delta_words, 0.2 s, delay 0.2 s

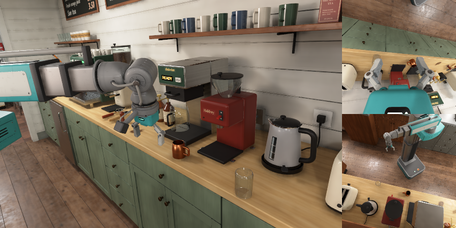R -82 280 593, -3 97 22, -85 -14 51, 70. Camera 627, -2 33 94, 100 7 0

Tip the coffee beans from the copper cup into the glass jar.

R right 36 up 16 away 102 tipaway 11 cw 26 tipleft 13
